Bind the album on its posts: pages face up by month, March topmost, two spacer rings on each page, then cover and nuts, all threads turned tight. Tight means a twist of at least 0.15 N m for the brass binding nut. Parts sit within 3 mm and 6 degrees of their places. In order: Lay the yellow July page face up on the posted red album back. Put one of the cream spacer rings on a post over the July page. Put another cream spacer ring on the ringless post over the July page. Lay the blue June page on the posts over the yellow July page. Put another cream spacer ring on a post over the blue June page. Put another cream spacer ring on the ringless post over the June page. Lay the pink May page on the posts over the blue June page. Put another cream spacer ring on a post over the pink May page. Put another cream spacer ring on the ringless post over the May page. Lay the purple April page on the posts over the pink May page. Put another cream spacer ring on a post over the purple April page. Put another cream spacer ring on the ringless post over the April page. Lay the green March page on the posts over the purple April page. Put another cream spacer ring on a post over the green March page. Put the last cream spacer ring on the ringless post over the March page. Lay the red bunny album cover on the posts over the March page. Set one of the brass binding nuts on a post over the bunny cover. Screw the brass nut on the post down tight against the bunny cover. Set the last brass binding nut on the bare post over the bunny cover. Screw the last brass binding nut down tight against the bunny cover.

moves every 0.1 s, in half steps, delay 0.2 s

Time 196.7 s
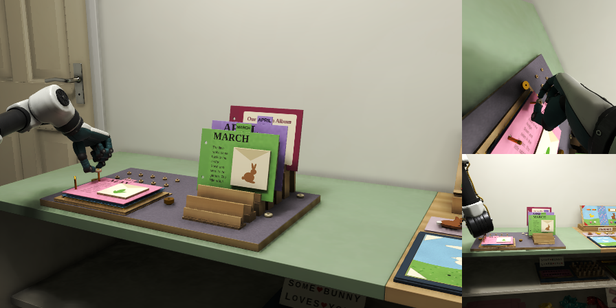C513 R415587568521598494530500596005t518532606i519559608m507543568r490541561l479540555e375540471

R502500497513500543500
R502500497512500540500
R501504498508500526500
R500510500503500512500i500497499
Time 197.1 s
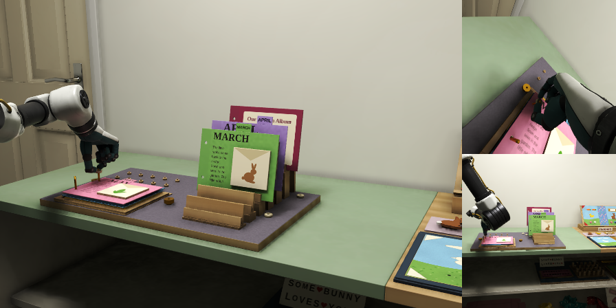C513 R414587567497600501530499596005t518532606i519559608m507543568r490541561l479540555e390532466

R497520500
R497526500
R497522500
R499516502
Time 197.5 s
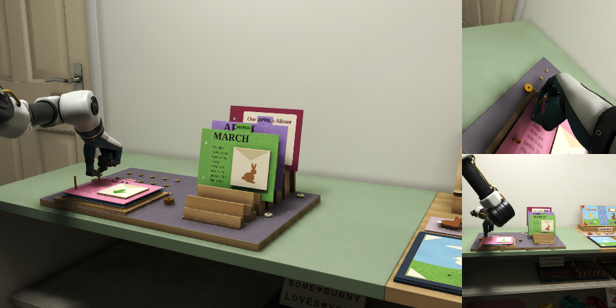C513 R414591567491600503530500595005t518532606i518559608m507543568r490541561l479540555e391531466

hold
hold
R497498500
hold
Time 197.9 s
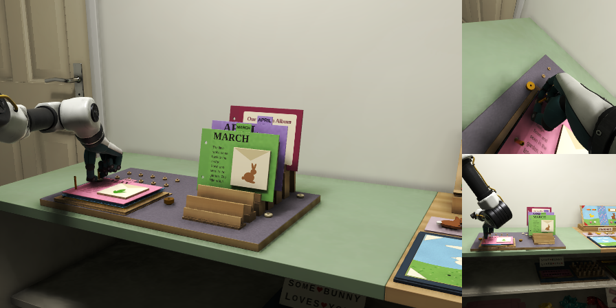C513 R414593567492600503530500596005t518532606i518559608m507543568r490541561l479540555e389532467

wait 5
Ri500499499
Rt500500501i500499500
Rt500497501i500502500
R497498500t500495500i500504500
Rt500493500i499510500m500500502r500500501l500500501
Rt500496500i499508500m500500504r500500502l500499502
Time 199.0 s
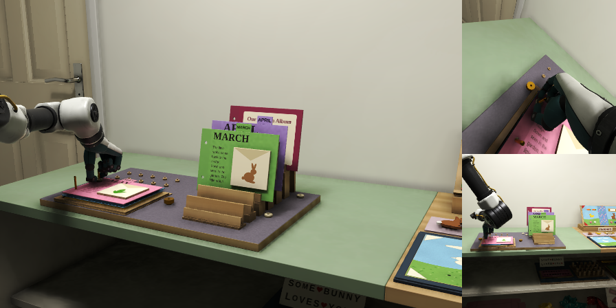C513 R414593567491600503530500595008t518529607i518561608m507543568r490541561l479540555e389533467

Rt499498500m500500505r500499504l500498503
Rr500499503
R499488502m500500503r500500502l500500502
R499470502r500500502l501500502
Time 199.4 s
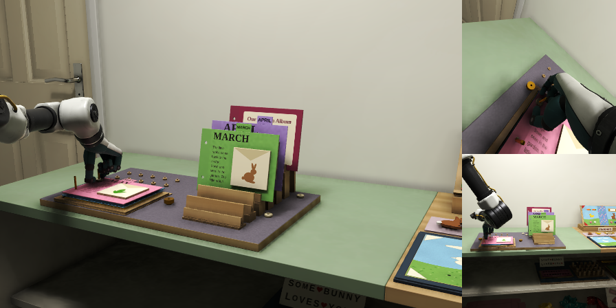C513 R414593567491600503530500595016t517525607i517569608m506543573r490540564l478539558e389533467

R499454502
R497448500
R497458500
hold
